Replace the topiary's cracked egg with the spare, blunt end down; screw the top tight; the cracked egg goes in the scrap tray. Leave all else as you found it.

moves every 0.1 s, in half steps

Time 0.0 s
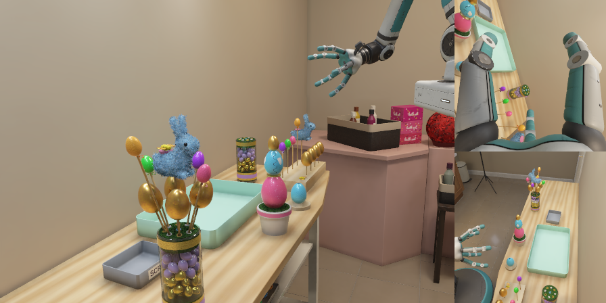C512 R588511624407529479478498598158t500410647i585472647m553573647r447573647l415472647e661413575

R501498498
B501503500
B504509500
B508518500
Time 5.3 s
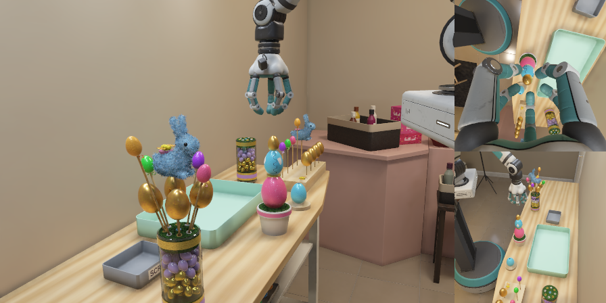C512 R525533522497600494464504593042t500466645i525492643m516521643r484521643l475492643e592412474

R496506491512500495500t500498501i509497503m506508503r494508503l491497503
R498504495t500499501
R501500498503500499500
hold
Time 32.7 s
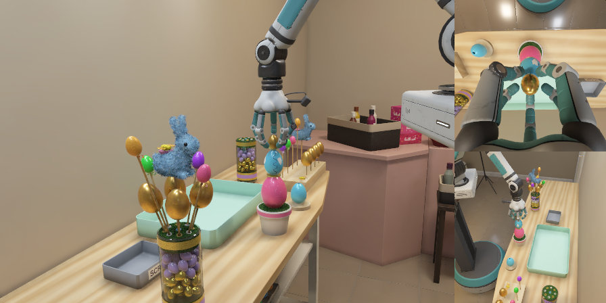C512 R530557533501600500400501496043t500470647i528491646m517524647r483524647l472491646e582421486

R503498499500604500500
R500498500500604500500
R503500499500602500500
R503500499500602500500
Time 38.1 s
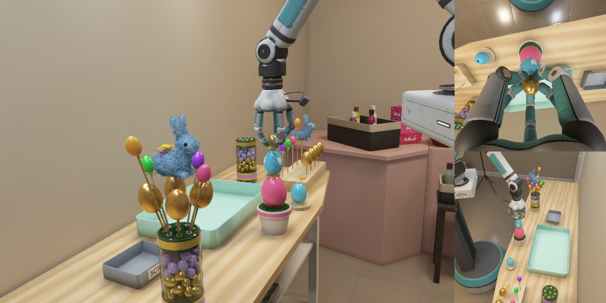C512 R530556534500600500400500492027t500480646i520493646m513519646r487518646l480493646e583421486

R500504500500396500500
R501504498500396500500i480508488m487480488r513480487l520508488
R501504498500398500500
R501504498500398500500
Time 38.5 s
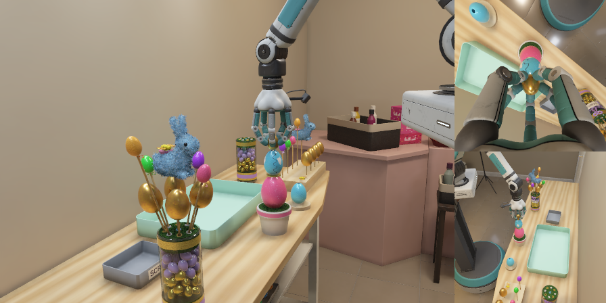C512 R530556534500600500434500425027t500480646i520493646m513519646r487518646l480493646e583421486

R501504498500400500500
R501504498500414500500
R501504498500434500500
R501504498500462500500
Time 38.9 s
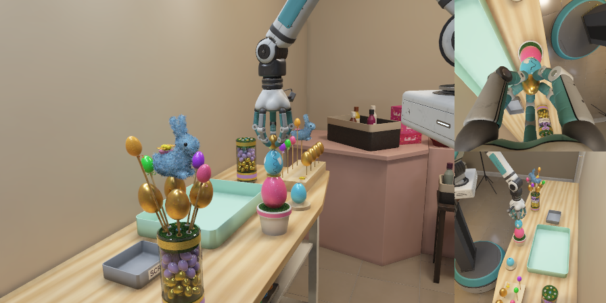C512 R530556534500600500492500400027t500480646i520493646m513519646r487518646l480493646e583421486

hold
hold
Rt500513494i485507491m490485491r510485491l515507491
R501504498500502500500t500504498i495502497m497495497r504495497l505502497
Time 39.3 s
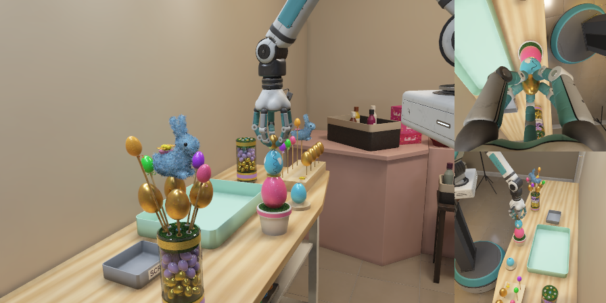C512 R530556534500600500498500400027t500480646i520493646m513519646r487518646l480493646e583421486

Rt500499500i501500500m500500501r500501500l499500500
Rm500501500
Rt500499500r499500500l499500500
R501504498500506500500i500500499m500500499r499500500
R502502496500534500500t500497500i502499500m501502500r498502500l497499500
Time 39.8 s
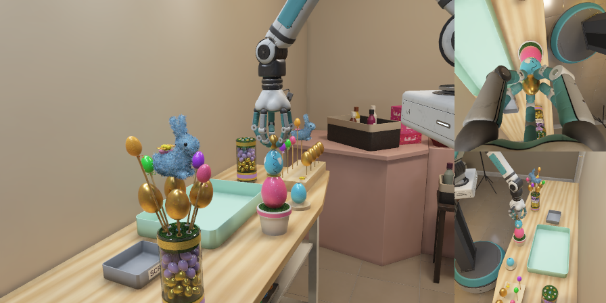C512 R530557534500600500495500400032t500478647i522492646m515521647r486520647l478492646e582421486

R501502498500566500500t500492499i507498500m504505500r495506500l493498500
R503500499500588500500t500491499i508498500m504505500r496505500
R503498499500598500500t500495500i506499500m502503500r498503500l496499500
R503498499500600500500i501500500m501500500r499500500
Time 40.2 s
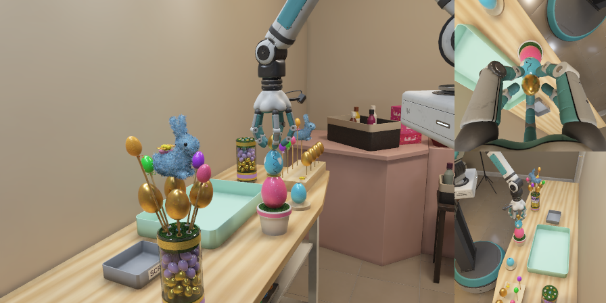C512 R530557533501600500438501421045t500470646i529490646m518525647r482525647l473491646e582421486

R503498499500600500500m499499500r500499500
R503498499500600500500t500501500
R503498499502602501500
R503498499502602501500
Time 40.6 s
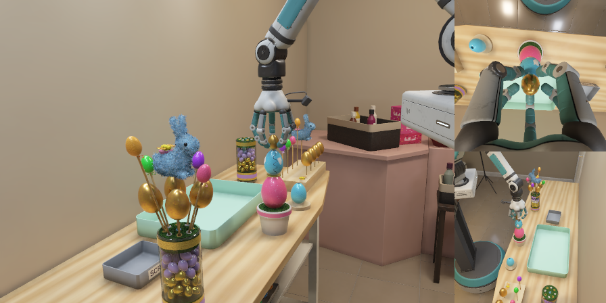C512 R530557534501600500401501487043t500470647i528491646m517524647r482524647l472491646e582421486

R501498498500600500500
R500498500500600500500i500500501
R502500501500602500500
R503500499499602502500
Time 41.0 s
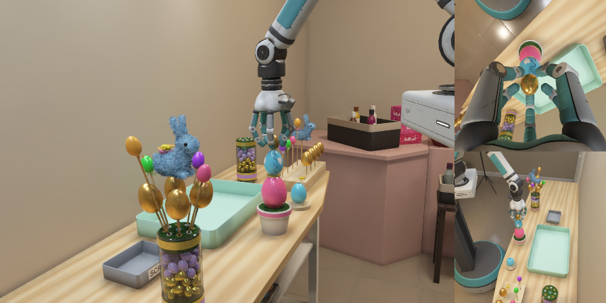C512 R529557534501600500420501560043t500470647i529491647m517524647r482524647l472491646e582421486

R503498499499600502500
R503498499500600500500
R503498499500602500500
R503498499500602500500
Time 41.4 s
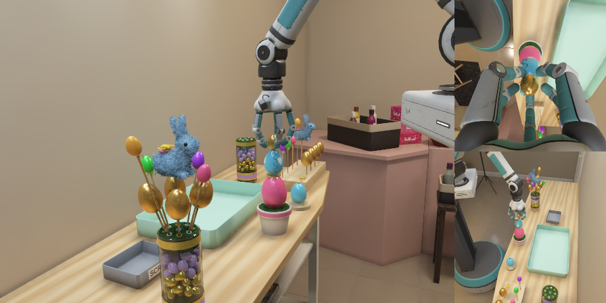C512 R530557533500600499475501597043t500470647i528491647m517524647r482524647l472491646e582421486

R503498499500600500500
R503498499500600500500
R503498499500600500500
R503498499500600500500
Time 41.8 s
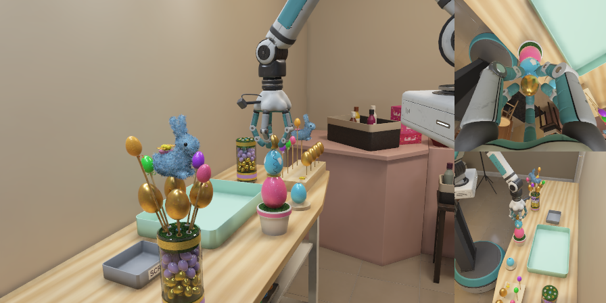C512 R530557533500600499558501582043t500470647i528491647m517524647r482524647l472491646e582421486

R503498499500602500500
R503498499502602501500
R503498499502600501500
R501498498500600500500
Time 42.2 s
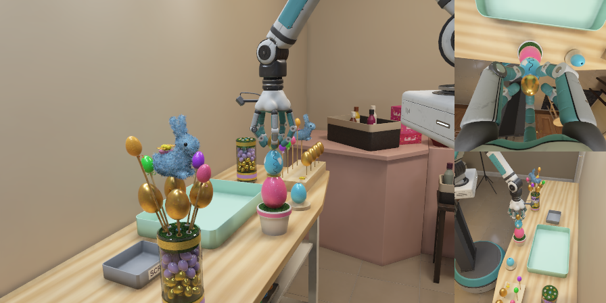C512 R530557533500600500598500518043t500470647i528491647m517524647r482524647l472491646e583421486

R500498500500598500500
R502500501500584500500
R503500499500566500500
R503498499500538500500
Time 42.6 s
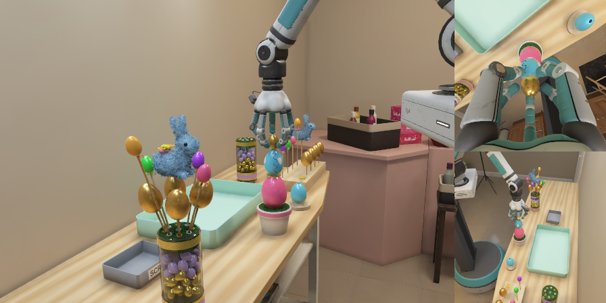C512 R530557534500600500590500456043t500470647i528491647m517524647r482524647l472491646e582421486

R501498498500514500500
hold
R503498499
hold
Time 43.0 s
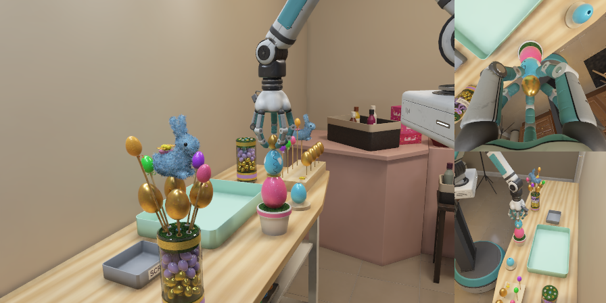C512 R530557533500600500587500450043t500470647i528491647m517524647r482524647l472491646e582421486

hold
R503494499t500502500i498501500m499498500r501499500
R503492499500498500500t500505500i494502500m497496500r503496500l504501501
R503492499t500505500m497496500
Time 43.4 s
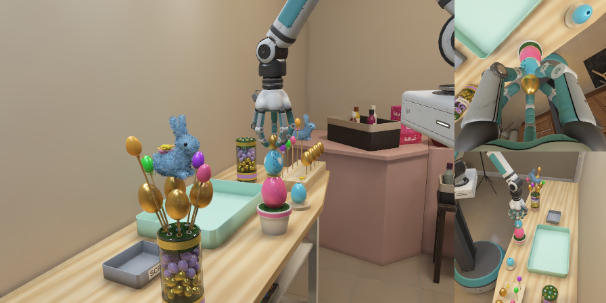C512 R530556533500600500587500451038t500474647i526492647m516522647r484522647l474491647e583421486

R503496499t500505500i494502499m497496500r503496500l504502500
Rt500505500i494502500m497495500r503496500l505502500
Rt500505500i495502500r503496500l505502500
Rt500500499i499500500m500499500r503496500l505502500
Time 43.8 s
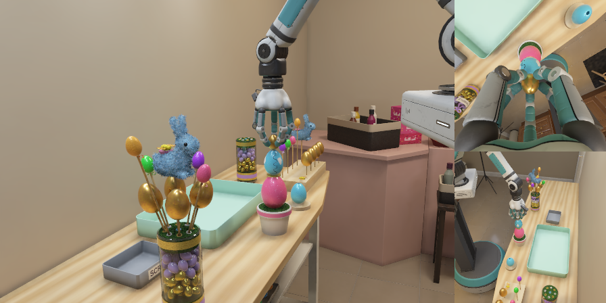C512 R530556533500600500587500451030t500478647i521493648m514519648r486519647l478493648e583421486

Rt500504498i494502497m496495497r504496497l505502497
R503502499t500510495i486505492m491487492r509489492l513504492
R503504499500494500500t500513494i482506490m489485490r510487490l516505490
R503504499500464500500i482506490m489485490r510486491l516505491
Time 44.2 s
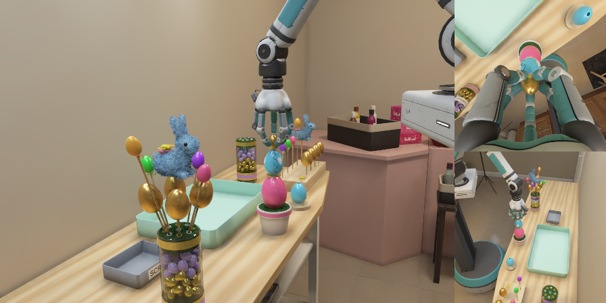C512 R530556533500600500590500456028t500479646i520494646m513518646r487518646l479493646e583421486

R503502499500432500500t500513493i481506489m488484489r511485490l518506490
R503502499500412500500t500515493i479507488m487482488r513483489l520506489
R503502499500400500500t500516492i478507487m487481487r513483488l521506488
R503502499500396500500t500515492
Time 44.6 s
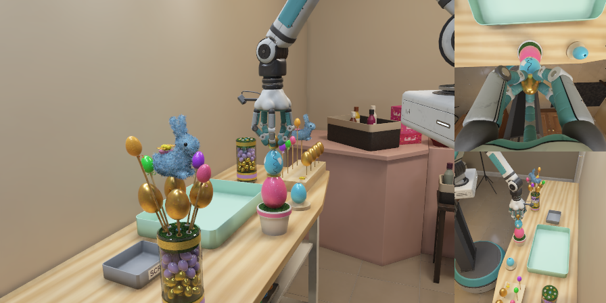C512 R530556533500600500599500513027t500479646i520494646m512518646r487518646l479493646e583421486

R503502499500396500500
R503502499500396500500
R503502499500396500500
R503502499498396499500
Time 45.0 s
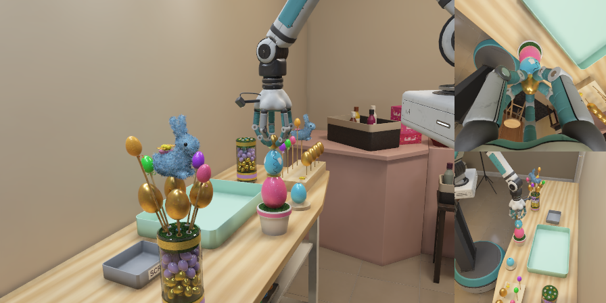C512 R530556533500600500553500585027t500479646i520494646m512518646r487518646l479493646e583421486

R504502500498396499500
R504502500500396500500
R503502499500396500500
R502504501500396500500
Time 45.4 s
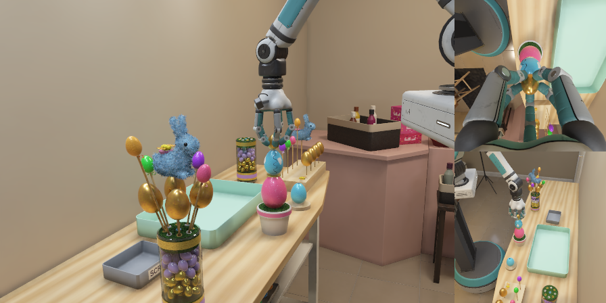C512 R530556533500600500478500597027t500479646i520494646m512518646r487517646l479493646e583421486

R504504502500396500500
R504502500500396500500
R503504499500394500500
R502504501500394500500
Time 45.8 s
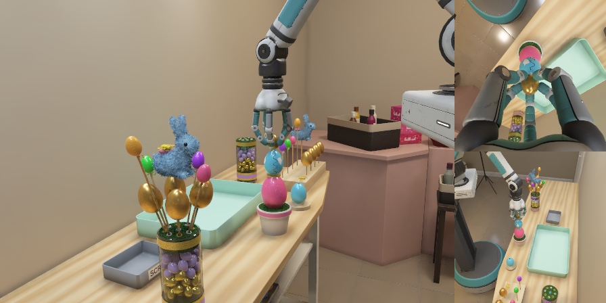C512 R530556533500600500415500552027t500479646i520494646m512518646r487517646l479493646e583421486

R502504501500396500500
R502504501500396500500
R502504501500396500500
R502504501500396500500
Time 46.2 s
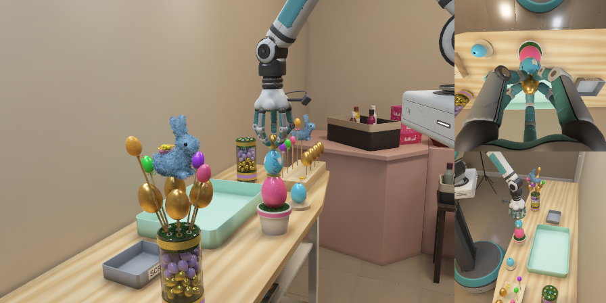C512 R530556533500600500403500477027t500479646i520494646m513518646r487517646l479493646e583421486

R502504501500396500500
R503504499500396500500
R503504499500396500500
R502504501500396500500
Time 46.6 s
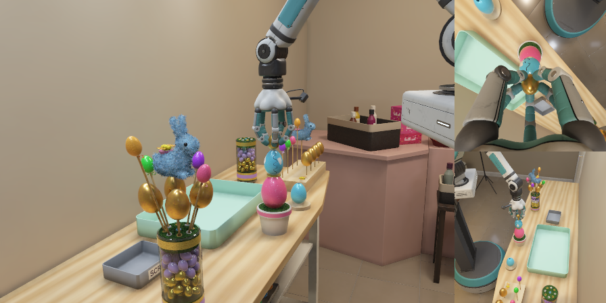C512 R530556533501600500448500415027t500479646i520494646m513518646r487517646l479493646e583421486

R500504500500398500500
R500504500500412500500r514483488
R503502499500432500500
R503496499500462500500
